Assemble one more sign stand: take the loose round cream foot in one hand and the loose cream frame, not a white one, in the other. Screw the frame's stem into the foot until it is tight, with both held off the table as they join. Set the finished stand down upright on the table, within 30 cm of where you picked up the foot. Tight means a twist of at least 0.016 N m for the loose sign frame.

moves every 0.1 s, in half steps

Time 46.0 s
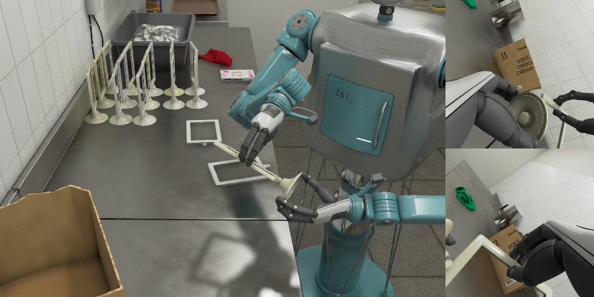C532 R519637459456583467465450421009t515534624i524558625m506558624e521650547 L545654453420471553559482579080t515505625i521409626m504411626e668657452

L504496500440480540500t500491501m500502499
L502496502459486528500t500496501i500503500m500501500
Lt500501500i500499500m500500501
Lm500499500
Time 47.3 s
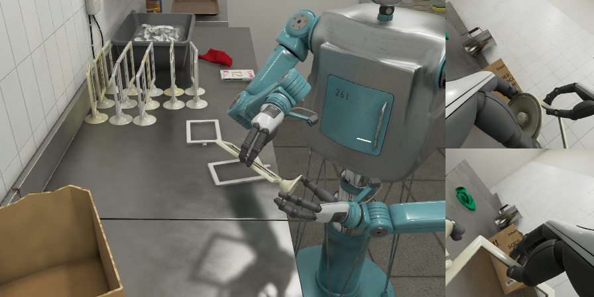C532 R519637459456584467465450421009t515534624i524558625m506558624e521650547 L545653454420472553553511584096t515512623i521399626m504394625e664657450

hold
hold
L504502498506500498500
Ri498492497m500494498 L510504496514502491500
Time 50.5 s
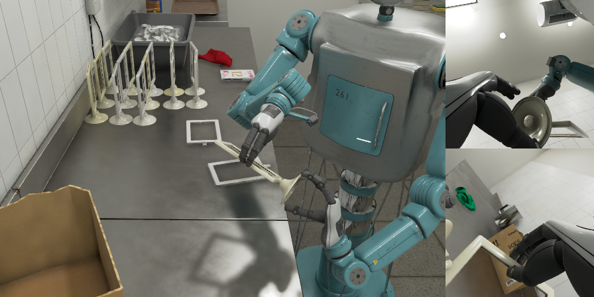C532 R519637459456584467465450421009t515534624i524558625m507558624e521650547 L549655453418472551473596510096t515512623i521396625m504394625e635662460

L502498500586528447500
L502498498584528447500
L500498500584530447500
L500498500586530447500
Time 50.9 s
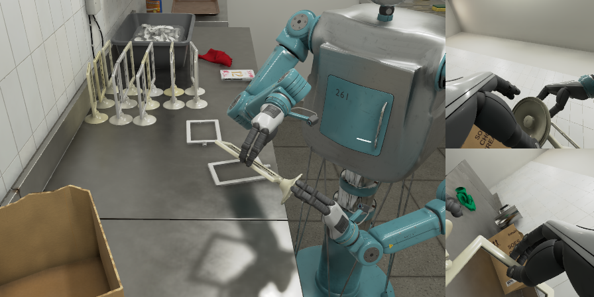C532 R519637459456584467465450421009t515534624i524558625m507558624e521650547 L549654452419472551522566572096t515512623i521396625m504394625e655667465

L500500500584528447500
L500500500574526451500
L500500500560522460500
L500502500537512477500
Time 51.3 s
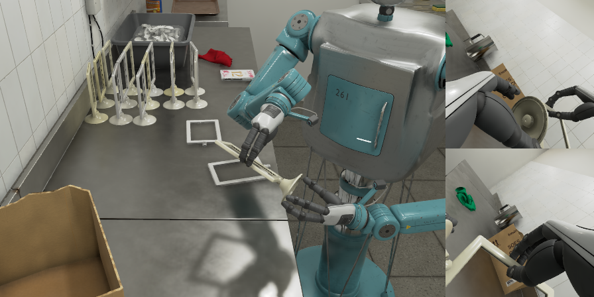C532 R519637459456584467465450421009t515534624i524558625m507558624e521650547 L549654452419472551551507586096t515512623i521396625m504394625e669663462

L500500500514504491500
hold
hold
L494504502500500502500
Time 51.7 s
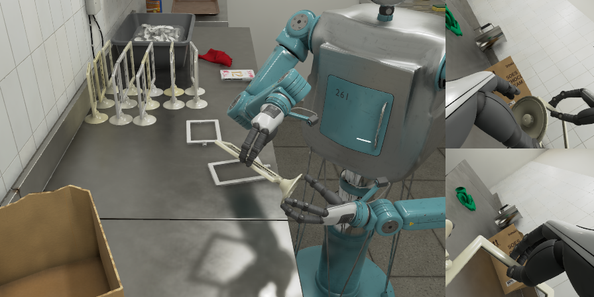C532 R519637459456584467465450421009t515534624i524558625m507558624e521650547 L549654452418472550553499585096t515512623i521396625m504394625e670662461

L486506505500502504500
L480502509
L480496511
L488496508500500500500
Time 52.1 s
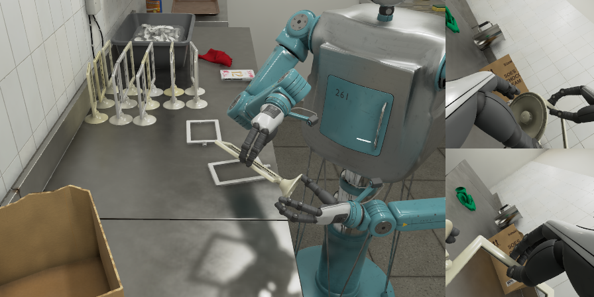C532 R519637459456584467465450421009t515534624i524558625m507558624e521650547 L546655454420470551554500584096t515512623i521396625m504394625e666664462

L496498502
hold
Lt500491501i500505500m500506500
hold
Lt500492501i500503500m500506500
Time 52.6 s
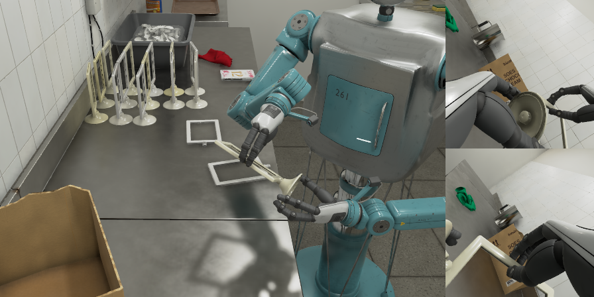C532 R519637459456584467465450421009t515534624i524558625m507558624e521650547 L545654454420470551554500584094t515508624i521400626m504397625e666664462

Lt500499500i500496498m500506500
Li500494498m500506500
Lm500506500
Lm500506500
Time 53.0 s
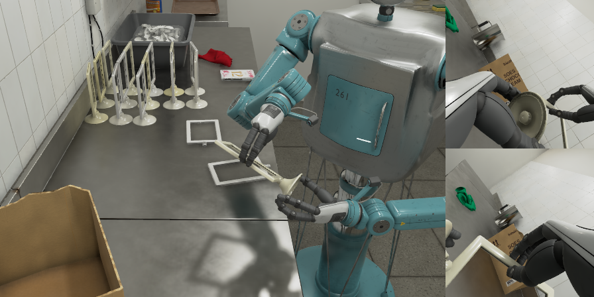C532 R519637459456584467465450421009t515534624i524558625m507559625e521650547 L545654454419470551553500584088t515506624i521401626m504404625e666664462

Lm500506501
Lm500505501
Lt500495501i500498499m501500500
Lt500490501i500501500m500500499
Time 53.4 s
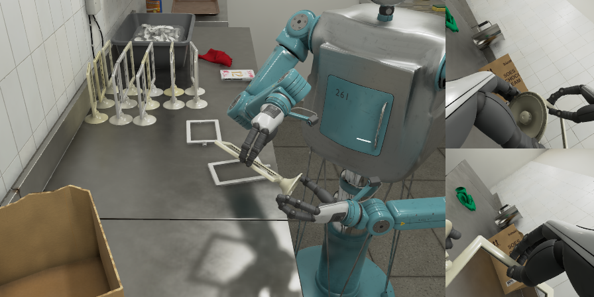C532 R519637459456584467465450421009t515534624i524558625m507559625e521650547 L545654454419470551554500584086t515505624i521401626m504409626e666664462

Lt500486502i500503501m500502500
Lm500504500
Li500503501m500505500
hold
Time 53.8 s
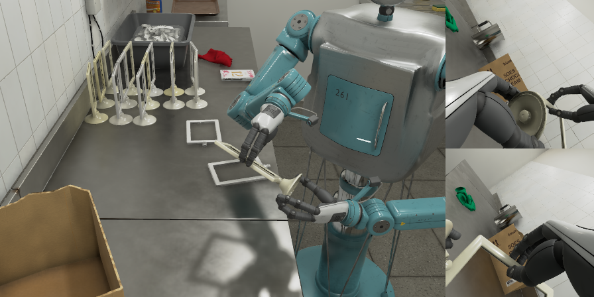C532 R519637459456583467465450421009t515534624i524558625m507559625e521650547 L545654454420470551554500584082t515502625i521401626m504408625e666664462

hold
L500500500479492515500
L500500500455482530500
Rt502518493m500494498 L498500502436474541500e451520530
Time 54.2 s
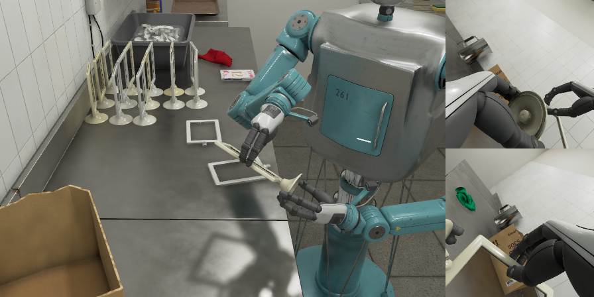C532 R519637459456583467465450421009t515534624i524558625m507559625e521650547 L545654454420470551545526586082t515502625i521401626m504408625e663665463

L498500502422470547500
L500500502416470551500
L500500500416470553500
L498502502416470553500
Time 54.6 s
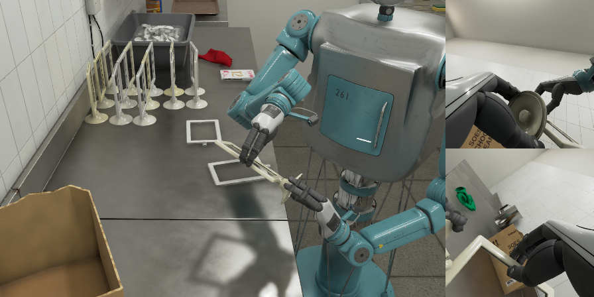C532 R519637459456584467465450421009t515534624i524558625m507559625e521650547 L545655455419471551513577563082t515502625i521401626m504408625e647667466

L498500502416468553500
L498500500416468553500
L498500500416470553500
L498500500414470553500
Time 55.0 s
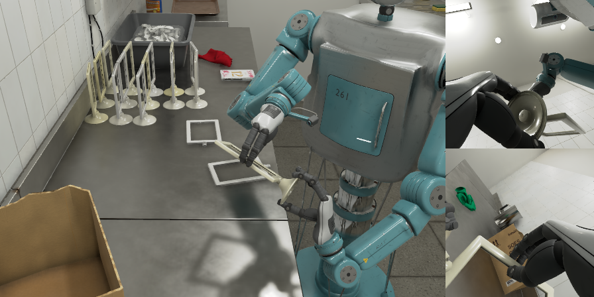C532 R519637459456583467465450421009t515534624i524558625m507559625e521650547 L544655455419471550465593497082t515501625i521401626m504408625e627660460

L498500498414468551500
L498500498414468551500
L500500498416470551500
L498498498416470553500
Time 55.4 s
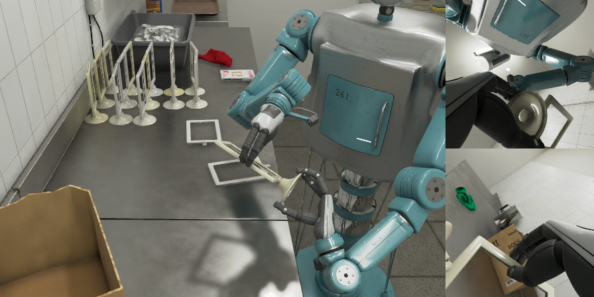C532 R519637459456583467465450421009t515534624i524558625m507559625e521650547 L544655455418471550443553437082t515501625i521401626m504408625e618649451

L498500498414470553500
L498500498414468553500
L500500498416468553500
L500498498416468551500
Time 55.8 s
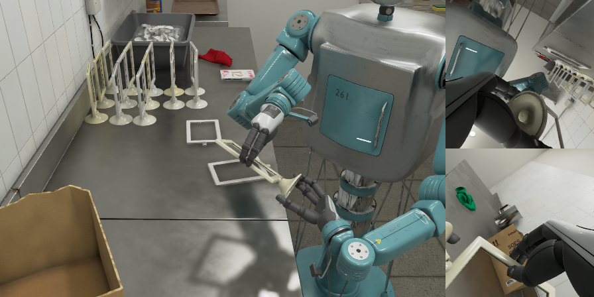C532 R519637459456584467465450421009t515534624i524558625m507559625e521650547 L544655455418470549454483413082t515501625i521401626m504408625e630649444

L500498498416470551500
L500498500416470553500
L500498500416470553500
L500498500416470551500
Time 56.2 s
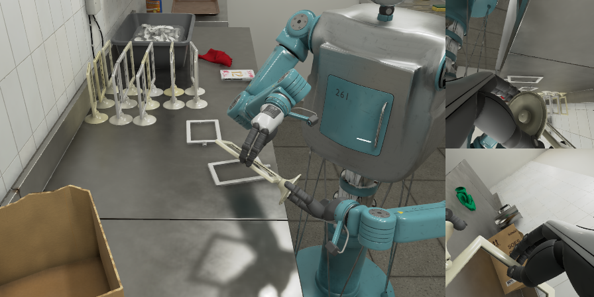C532 R519637459456584467465450421009t515534624i524558625m507559625e521650547 L544655454418470549492422438082t515501625i521401626m504408625e646651442

L500498500416470551500
L500498502416470553500e563522528
L500498502416470553500
L500498500416468551500
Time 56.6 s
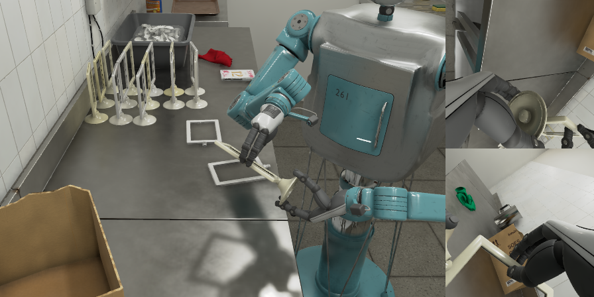C532 R519637459456583467465450421009t515534624i524558625m507559625e521650548 L544655454419469550530405489082t515501625i521401626m504408625e660655447

L500498500418468551500
L498498502418470551500
Rt503518494 L498498502418470551500
L500498500424470549500
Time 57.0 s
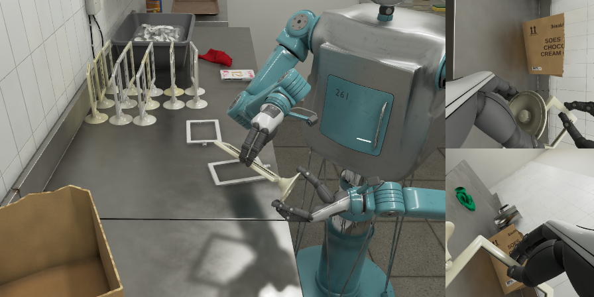C532 R519637459456583467465450421009t515534624i524558625m507559625e521650547 L544654455420469551558441556082t515501625i521401626m504408625e667660456

L500500498432474543500
L500500500443478534500
L500500498455482530500
L498500500465486523500
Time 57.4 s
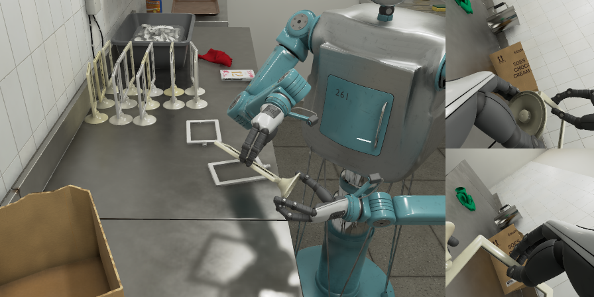C532 R519637459456583467465450421009t515534624i524558625m507559625e521650547 L544654455420470551557484580082t515501625i521401626m504408625e667660456

L500498500471490519500
L500498500479492515500
L500500500484494511500t499491501i500505502
L498500502
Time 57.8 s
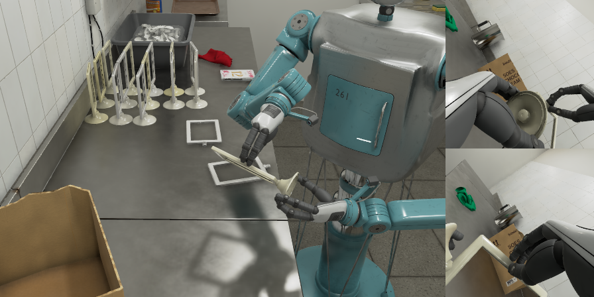C532 R519637459456584467465450421002t516539623i523556624m507556624e521650547 L544654455420469551553500585081t515500625i521400626m504409625e665660455

Rt501512496m499495498
L500498500500500500500
hold
hold
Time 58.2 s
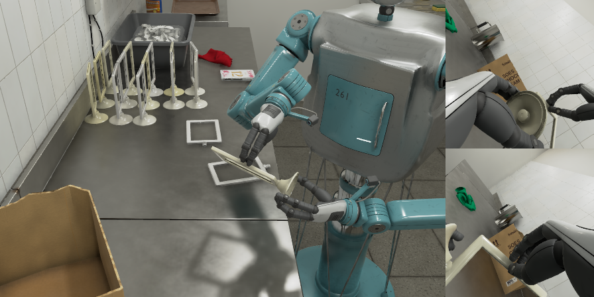C532 R519637459456584467465450421001t515539623i523555624m506555624e521650547 L544654455419470551553501585080t514500625i521401626m504410625e665661456

R496502500500500498500 L498502500
R494506500 L496504500498500500500
R488512500498500496500 L490506498498500498500t501493501
R482514501496500496500 L486508499498500496500
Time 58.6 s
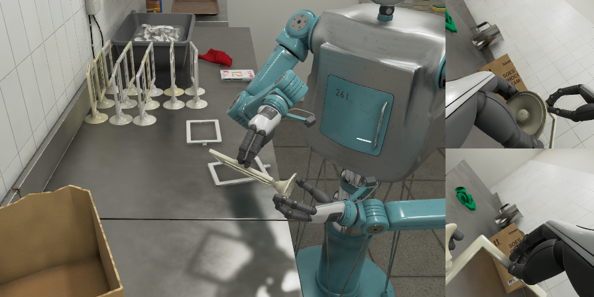C532 R517639459458584466463450421001t515539623i523555624m506555624e521651549 L542655455419471551553502585080t514500625i521401626m504410625e664661456

R478518501496500494500 L484512499496502494500
R474522501496500492500 L480514499496502492500
R470528501496500490500 L478516497496500490500
R468530501494500488500 L476516497494500490500
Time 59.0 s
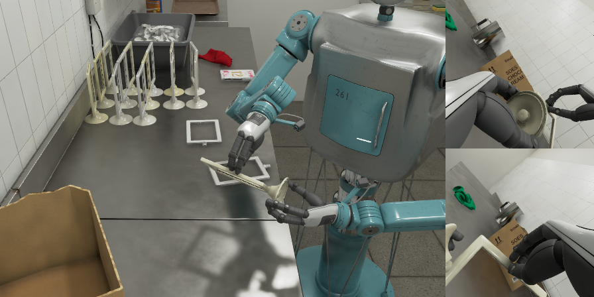C532 R512644459463586464460450423001t515539623i523555624m506555624e520653554 L538658454418477552553501585080t515500625i521401626m504410625e660661455

R466532501494500488500 L474518497494500488500
R464532501494500488500 L472518497494500488500
R464534501494500488500 L470520497494500488500
R464534501492500488500 L470520497494500488500
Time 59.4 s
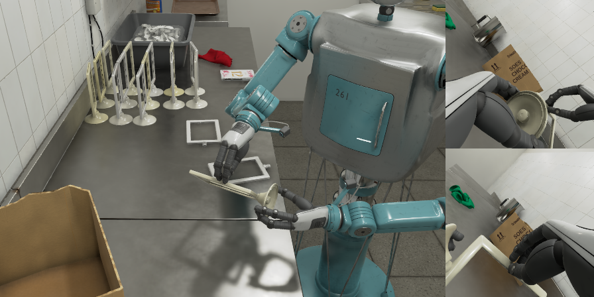C532 R505650459470587460456450425001t515539623i523555624m506555624e519655560 L533662454416485553553501585080t515500625i521401626m504410625e655662456

R464536499492500488500 L472520497494500488500
R466536499494500488500 L472520497494500488500
R466534501494500488500e493498522 L472518497494500488500
R468530501494500490500 L474516497494500488500t501493500i499506501m500502500
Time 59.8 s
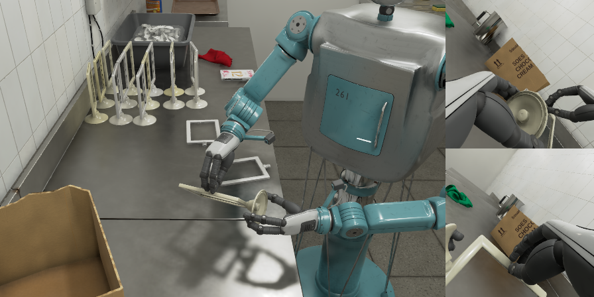C532 R497658459479587455451450428001t515539623i523555624m506555624e519655566 L526667453415496553553500585080t515500625i521401626m504410625e650662456

R472528499494500490500 L476516497494500488500
R476526499496500490500 L478516497494500490500
R478522499496500492500 L482512497496500492500
R482518501496500496500 L486508499496500494500
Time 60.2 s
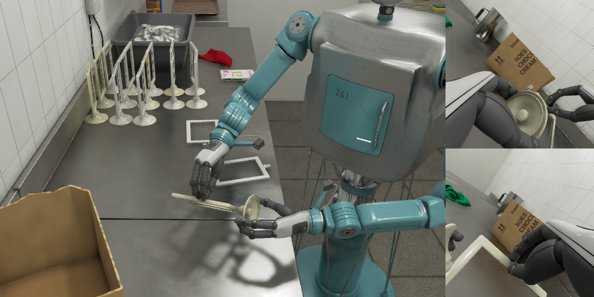C532 R493663458484586452448451430001t515539623i523555624m506555624e518655568 L522670452415503553553500585079t515500625i520402626m504410625e646663457

R488512500498500496500 L490508498498500494500
R492508500 L494504500
L498502500
hold
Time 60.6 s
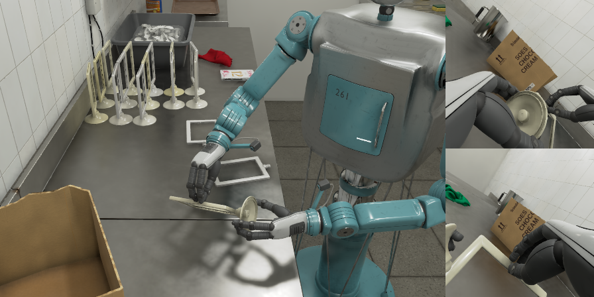C532 R491665458486586451447452430001t515539623i523555624m506555624e518655569 L520671452415506553553499585079t515500625i520402626m504410625e644663458

R500500500
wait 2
Rt501507497i500499499m500500499
Rt500496500i500507501m500507501
Rt500488501i501512501m500512502
Rt499486501i500512501m500512502 L500500500
Ri500507501
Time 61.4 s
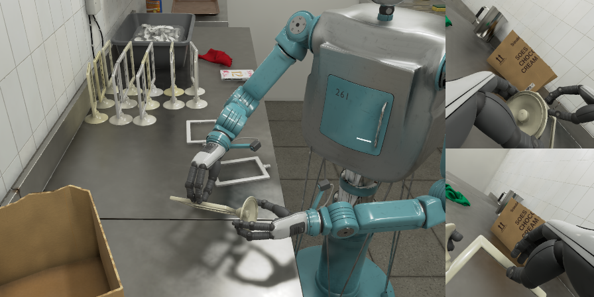C532 R491665458485586451447452430020t515530624i524565625m506565625e518655569 L520672452415506553553499585079t515500625i520402626m504411625e644663458

Rt500496500 L500500500498500500500
L500500500
hold
hold
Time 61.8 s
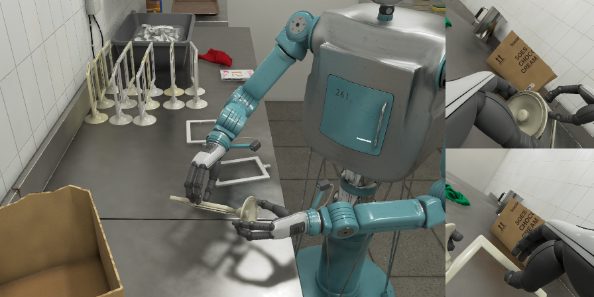C532 R491665458485586451447452430027t515526624i523568626m506568625e518655569 L520672452415506553553500585079t515500625i520402626m504411625e644663458

R500504500492500502500
R500506502486500505500
R502508504484500505500
R502506504482500505500
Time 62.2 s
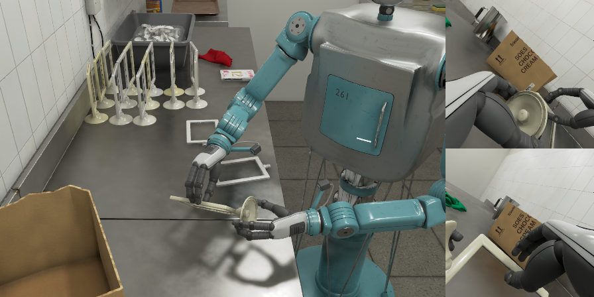C532 R491666459483581444449444435027t515526624i523568626m506568625e521658571 L520672452415506553553500585079t515500625i520402626m504411625e644663458

R500508502482500507500
R500508502484500507500 Lt499492501i501505502
R500506502486500505500
R500506502488500504500
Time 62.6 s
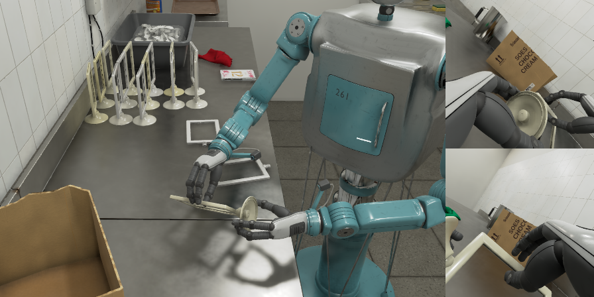C532 R491667459480573435451435442027t515526624i523568626m506568625e526662574 L520671452415506553553500585080t514501625i521401626m504410625e644663458

R502504500488500504500
R502504502490500502500
hold
hold
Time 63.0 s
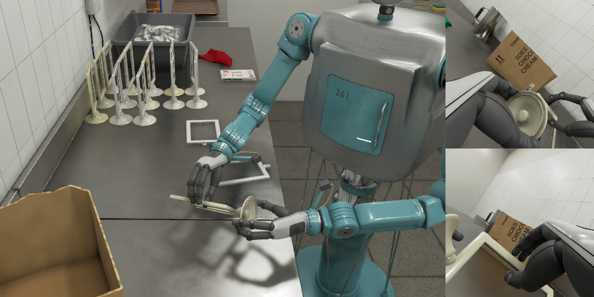C532 R491668459479569431452431445027t515526624i523568626m506568625e530664575 L520671452415506553553500585080t514501625i522401626m504411625e644663458

Lt501492501i499507502
Rt500504501i500494500m500495500
hold
Rt500504501i500493500m500495500
Rt500506500i500493500m500494500
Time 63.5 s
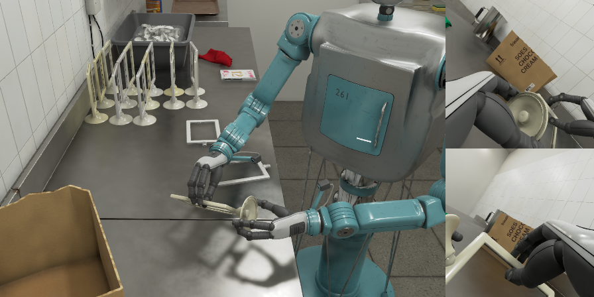C532 R491667459479569431452431445017t515530625i523561626m506563625e530664575 L520672452415506553553500585081t514502624i521402627m504411625e644663458

Rt500506500i500493500m500495500
Rt500507499i500493499m500494499
Rt500501499i500499499m500494500
Rt500506498i499495498m500498499 Lt502490501i500505501
Rt501513496i499492497m500496498
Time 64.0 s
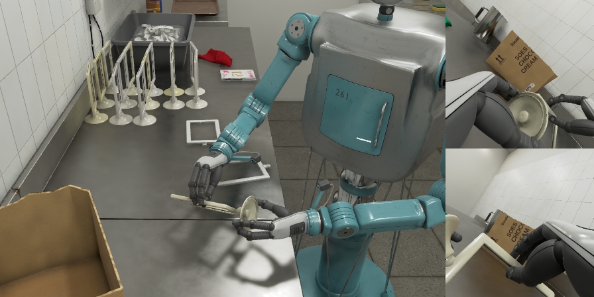C532 R491667459479569431452431445011t515532625i524558626m507558626e530664575 L520672452415506553553500585081t515503624i521402627m504411625e644663458

R500502500t502519494i498489497m499494496
Rt502520493m499493496
hold
Ri498489496
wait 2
R500492498500500504500 L500494500502500502500
R502484498502500506500 L500488500502500504500
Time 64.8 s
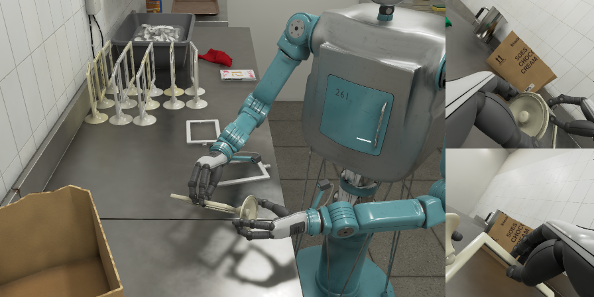C532 R491667459478569431453431445009t516534624i525557626m506558625e530664575 L520671452415505553553500585081t516503624i521402627m504411625e644663458

R502472498504500506500 L500482500504502506500
R504462498506500508500 L500476500504502508500
R504456498506500512500 L500470500506500512500
R504452498506498512500 L500466500506500512500
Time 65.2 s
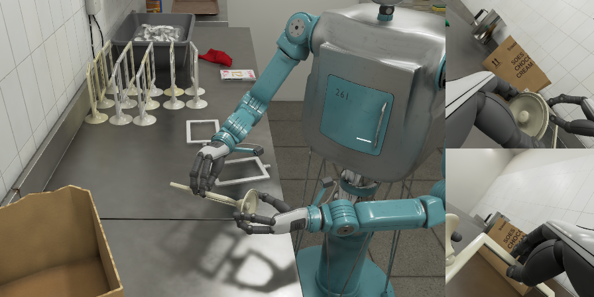C532 R492659458473570434458430443009t516534624i525557626m506558625e527662574 L520665452415497553553500585081t516503624i521402627m504411625e644662457

R504454498506498512500 L500468502506500512500t499489501m501500500
R504458498506500510500 L500470500506500510500
R504470498504500508500e480488493 L500478500504500508500
R502480498504500506500 L500486500502502506500
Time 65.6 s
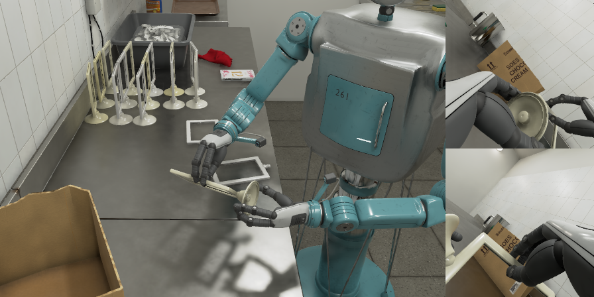C532 R492651458469571436462430440009t516534624i525557626m506558625e522659572 L520660452416490553553500585081t514503624i521402627m504411626e644662457

R500490500 L498492502494502506500
L498498500488500508500
L500500500484500511500t502490501
L500500500484502509500
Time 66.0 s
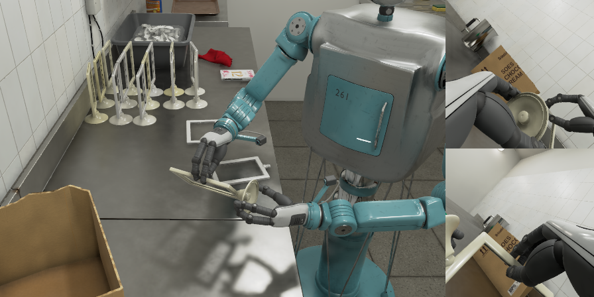C532 R492650458468571437463430439009t516533625i525557626m506557624e521658572 L520659452416489554553510584081t515503624i521402627m504411626e643660454

L500500502488502504500
Ri497489496m500495498 L500498502496502502500
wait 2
Lt499493501i500504501m500501500
L500500502t500498500i500501500m500501500
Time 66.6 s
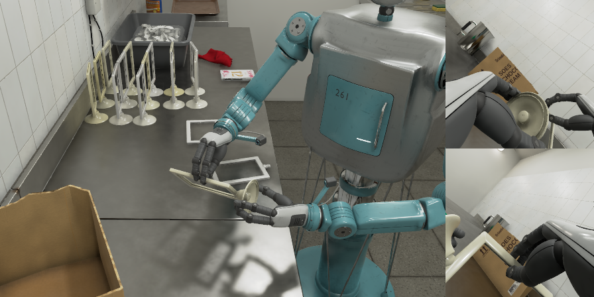C532 R492650458468571437463430439009t515533625i524557626m506557625e521658572 L520659452417489554553513584081t516502624i521402626m504411626e643659452

Lt500501500i500499500m500499500
Lt500501500i500498500m500498500
Lt500501500m500497500
Lt500502500m500497500
